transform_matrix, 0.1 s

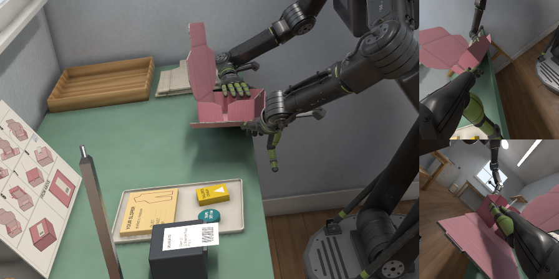R 401 -163 770, -2 62 -79, -16 77 61, 28, tips 56 104 74, 28 140 100, 4 153 102, -18 145 98, -40 121 86. L 357 267 835, 20 -8 -98, -14 98 -11, 96, tips 15 36 106, 22 -130 107, 4 -130 108, -12 -130 105, -31 -125 84. Base. Camera 416 1632 1598, 5 -89 -46, -99 1 -14
right matrix: -0.987 -0.159 -0.024 0.401 -0.140 0.774 0.618 -0.163 -0.080 0.614 -0.786 0.770; gripper: 0.028; thumb: 0.056 0.104 0.074; index: 0.028 0.140 0.100; middle: 0.004 0.153 0.102; ring: -0.018 0.145 0.098; little: -0.040 0.121 0.086
left matrix: -0.970 -0.141 0.196 0.357 -0.160 0.984 -0.083 0.267 -0.181 -0.112 -0.977 0.835; gripper: 0.096; thumb: 0.015 0.036 0.106; index: 0.022 -0.130 0.107; middle: 0.004 -0.130 0.108; ring: -0.012 -0.130 0.105; little: -0.031 -0.125 0.084
base: 0.000 0.000 0.000

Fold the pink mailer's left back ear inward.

right matrix: -0.988 -0.145 -0.049 0.398 -0.145 0.789 0.597 -0.161 -0.048 0.597 -0.801 0.761; gripper: 0.029; index: 0.028 0.143 0.097; middle: 0.004 0.153 0.103; ring: -0.018 0.145 0.097; little: -0.040 0.115 0.093
left matrix: -0.980 -0.072 0.186 0.368 -0.088 0.993 -0.079 0.260 -0.179 -0.094 -0.979 0.862; thumb: 0.015 0.037 0.106; ring: -0.013 -0.131 0.104; little: -0.031 -0.125 0.083
